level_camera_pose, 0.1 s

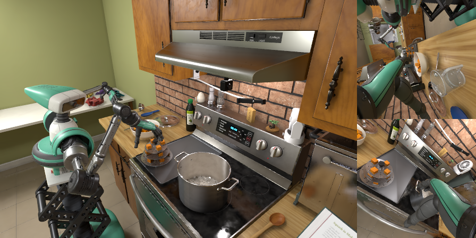R -161 499 833, 0 100 0, 81 0 59, 96, tips 15 -12 123, 21 106 124, 4 106 125, -13 107 122, -28 104 102. L -517 612 1663, 79 62 2, -2 0 100, 96, tips 15 37 106, 21 -129 107, 4 -131 108, -12 -131 104, -31 -125 83. Base. Camera 784, -1 42 91, 100 3 0
R460625458500600500581500559096t500500500i500500500m500500500r500500500l500500500 L371653666579562502498500600096t500500500i500500500m500500500r500500500l500500500 B500500500

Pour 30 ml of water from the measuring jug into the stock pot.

L370655666t500495505i500505505m500505505r500505505l501504505
